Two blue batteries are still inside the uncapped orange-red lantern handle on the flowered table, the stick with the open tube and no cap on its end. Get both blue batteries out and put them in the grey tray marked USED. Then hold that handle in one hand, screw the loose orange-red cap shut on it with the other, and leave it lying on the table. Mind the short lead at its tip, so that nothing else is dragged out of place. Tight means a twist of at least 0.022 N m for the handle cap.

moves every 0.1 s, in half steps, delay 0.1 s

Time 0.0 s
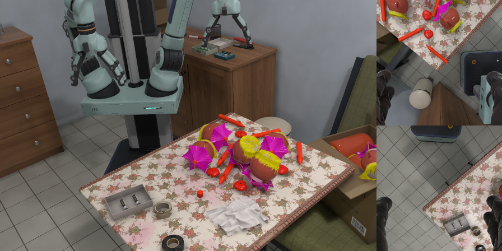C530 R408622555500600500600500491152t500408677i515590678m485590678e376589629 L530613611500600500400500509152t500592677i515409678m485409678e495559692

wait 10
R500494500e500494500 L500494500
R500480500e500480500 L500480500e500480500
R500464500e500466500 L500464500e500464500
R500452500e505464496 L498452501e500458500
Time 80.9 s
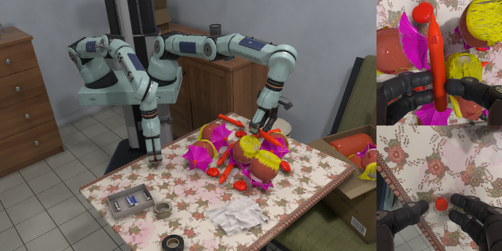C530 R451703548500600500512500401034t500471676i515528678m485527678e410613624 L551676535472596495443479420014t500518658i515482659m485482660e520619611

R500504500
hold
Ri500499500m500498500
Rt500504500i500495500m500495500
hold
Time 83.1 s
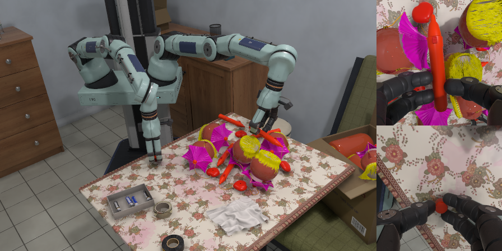C530 R451704548500600500512500401008t500483676i515515678m485514678e411614624 L551676535472596495443479420014t500518658i515482659m485482660e520619611

R498488501t500516494i500487495
R500474500t500516493
R503454500
R507442502497498500500t500517492i500486494m500486494
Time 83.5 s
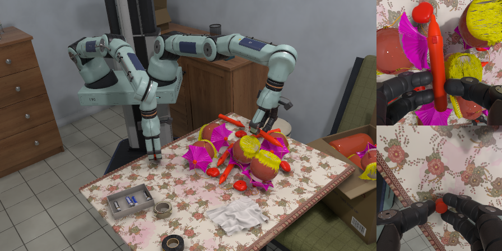C530 R451700548500600500512500401008t500484676i515515678m485514678e410611625 L551676535472596495443479420014t500518658i515482659m485482660e520619611

R521442503490490498500e513460525
R535450505485484497500m500485494
R548460507481478495500t500518492i500485494
R555466507476476494500m500485493
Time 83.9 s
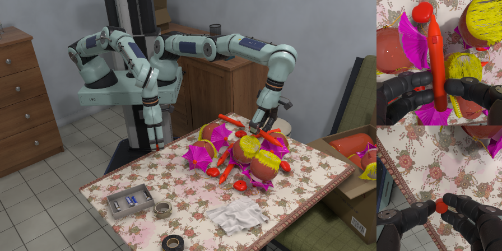C530 R457689549502600492520492402008t500484676i515515678m485514678e413602632 L551676535472596495443479420014t500518658i515482659m485482660e520619611

R560470507474474493500t500519491i500484493m500484493
R562470509472472492500
R562470509472472492500
R560468507474474493500
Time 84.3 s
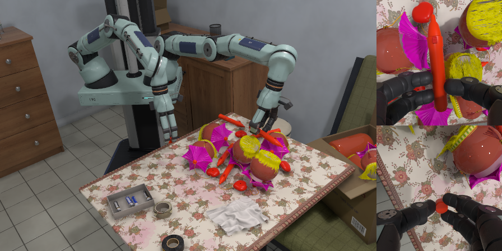C530 R470682550511596475538472412008t500484676i515515678m485514678e416592641 L551676535472596495443479420014t500518658i515482659m485482660e520619611

R560472507474474493500 L498498501498498504500
R560472507472474492500 L500498503495494509500
R559474508472474492500 L501498507493492516500
R559474508474472493500 L499498508491490520500
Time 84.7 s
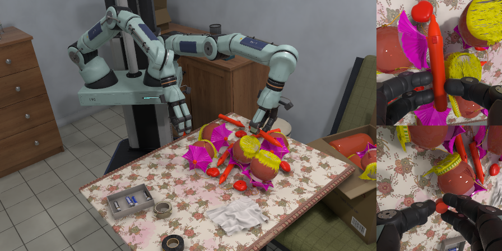C530 R483676551522589460551454427008t500484676i515515678m485514678e418587648 L551676535467594492446474420014t500518658i515482659m485482660e523616614

R559478506474472493500 L499500506493490519500
R560476507472472492500 L498498504493492514500
R558474507472474492500
R558476504474474493500 L500498503
